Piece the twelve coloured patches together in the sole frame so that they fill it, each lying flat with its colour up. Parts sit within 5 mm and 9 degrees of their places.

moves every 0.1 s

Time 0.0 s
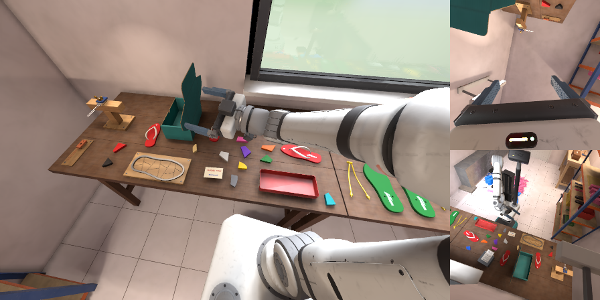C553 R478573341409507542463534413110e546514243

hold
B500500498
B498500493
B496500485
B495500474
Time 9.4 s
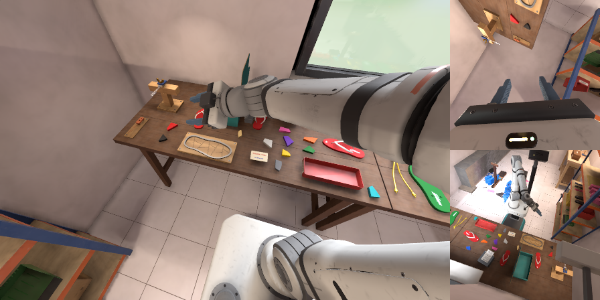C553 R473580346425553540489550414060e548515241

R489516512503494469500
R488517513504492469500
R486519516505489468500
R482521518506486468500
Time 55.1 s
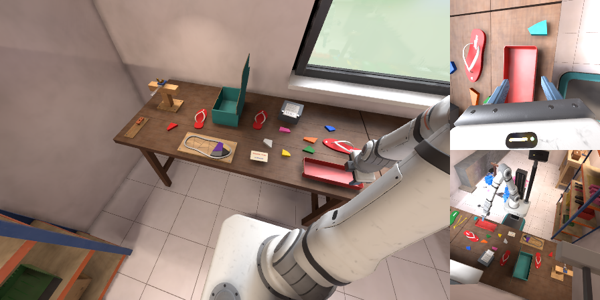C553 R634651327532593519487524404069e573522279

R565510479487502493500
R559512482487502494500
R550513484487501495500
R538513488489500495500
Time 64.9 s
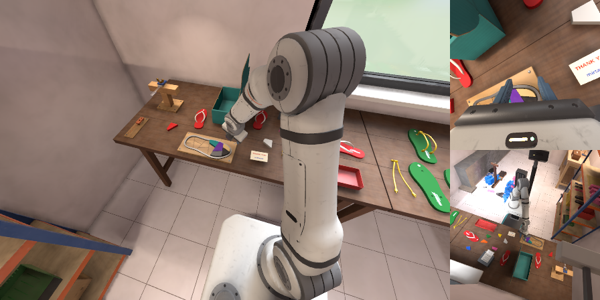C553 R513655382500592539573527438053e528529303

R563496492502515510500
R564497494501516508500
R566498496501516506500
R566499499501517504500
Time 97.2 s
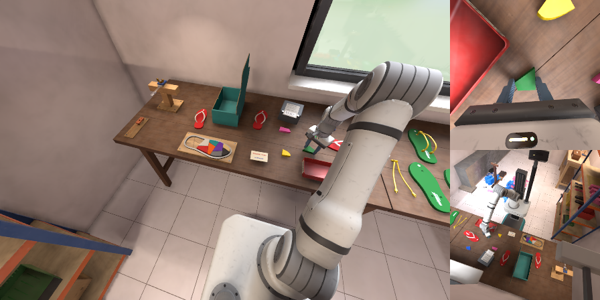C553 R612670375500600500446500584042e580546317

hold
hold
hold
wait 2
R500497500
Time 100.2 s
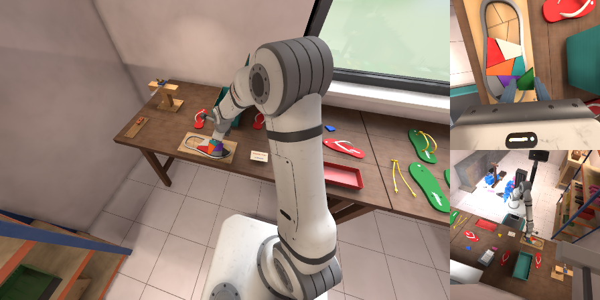C553 R489657385489595529535477591037e520534308

R442505500485514500500
R448506499485513497500
R456506499486512496500
R467506499488509496500
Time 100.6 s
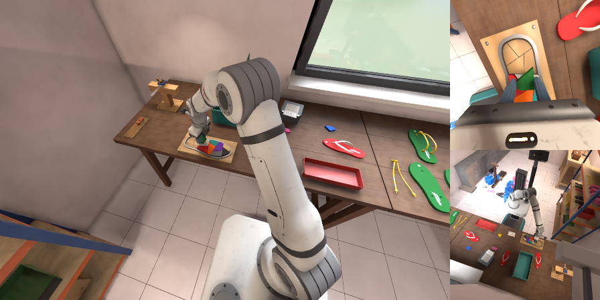C553 R467659384495599509552494585037e507545314

R476506499491507496500
R486505500495504497500
R493504500497502499500
R498502500
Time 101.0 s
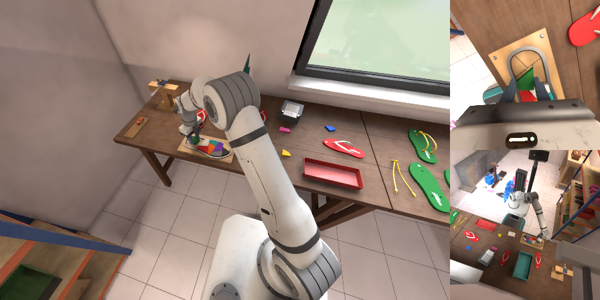C553 R460661384500600500557500582037e502552318

hold
R500500500
hold
hold
R500503500
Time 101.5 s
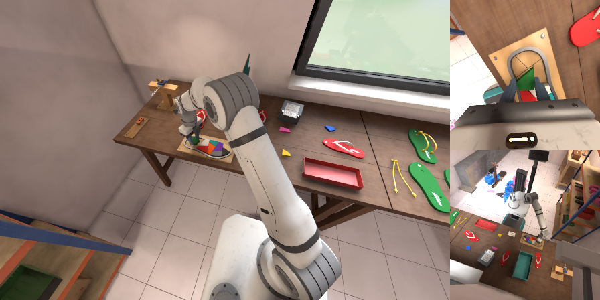C553 R459662384500600500557500582037e501552318

R500506500
R501508499500499500500
R501507499
R502506498500498500500
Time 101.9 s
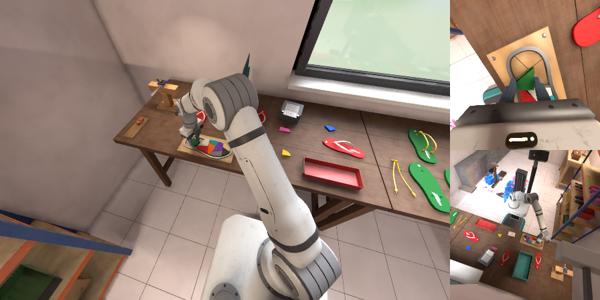C553 R460664384500600500557500582037e501553319

R503505498500497500500
R502505499
R501505500
R500504500
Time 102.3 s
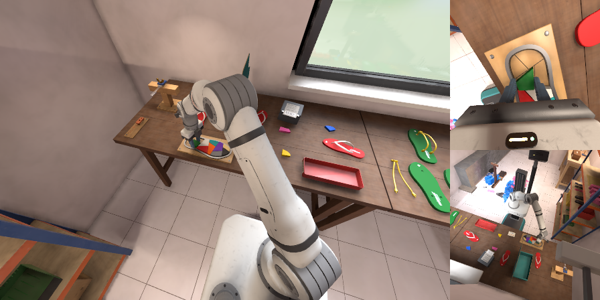C553 R460667384500600500554500584037e501554320

R500502500
hold
R500500500500500500514
hold
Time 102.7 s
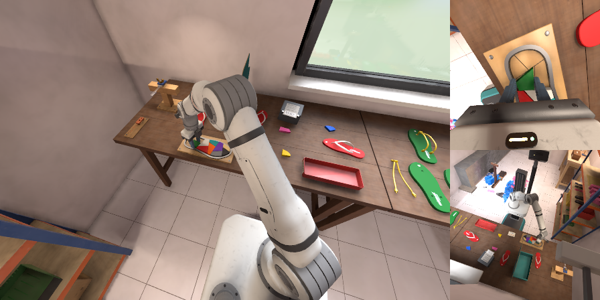C553 R460667384500600500554500584038e501554320

hold
hold
hold
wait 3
R500494500
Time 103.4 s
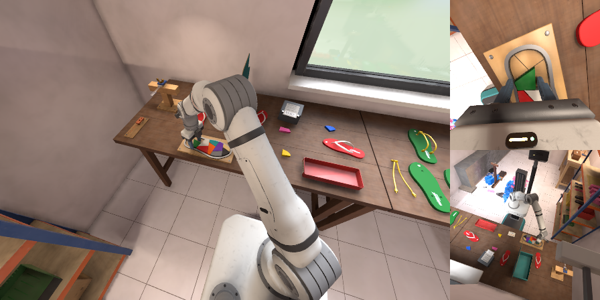C553 R460667384500600500554500584051e501554320

R501489499501500500500
R508484496504497502500
R517483492508493504529
R529484488512489505500
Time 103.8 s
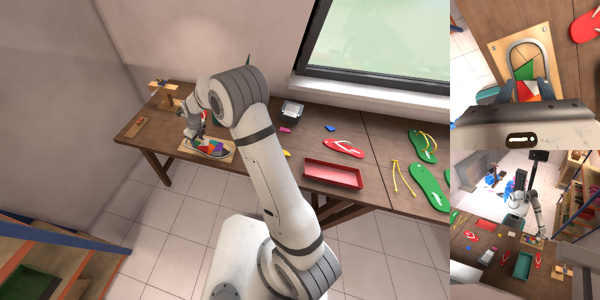C553 R465661382496600508549495587054e505547315

R537487485514486505500
R545490484516483504500
R552491484516481502500
R556492485515481498500
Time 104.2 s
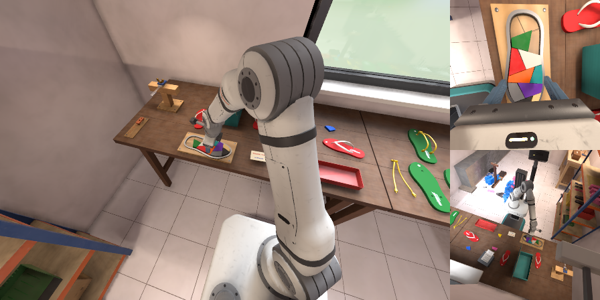C553 R485657375487595528527476593080e518533304

R558494487513482495500
R559496491510482493500
R561497494508482491500
R562497499507483488500
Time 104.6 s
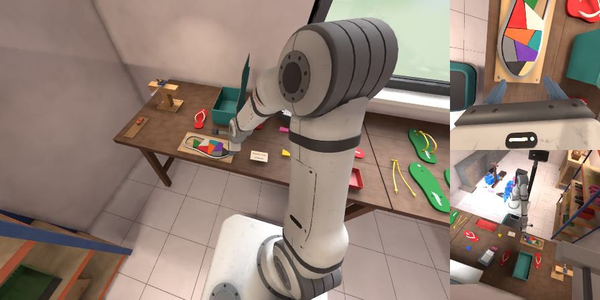C553 R509655371488592538499461592080e530526297

R562498502505483487500
R563499507503483486500
R563499512502483486500
R562500518501483486500
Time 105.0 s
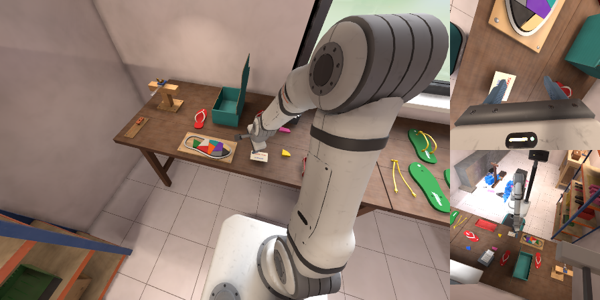C553 R535654374497591541469460586080e539524297

R560501522501483486500
R559502527500483485500
R556502530499482485500
R554503534498482485500
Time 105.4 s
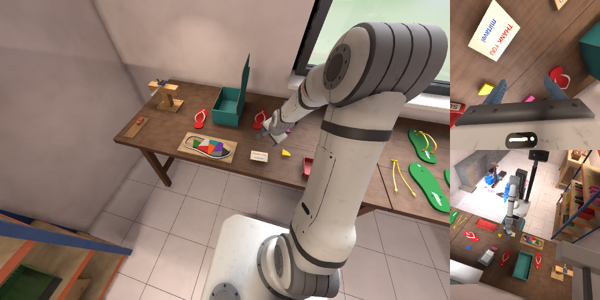C553 R558655385505591540442470575080e548528303

R551503537498481485500
R548504539498481485500
R545505541498482485500
R540506540498484486500
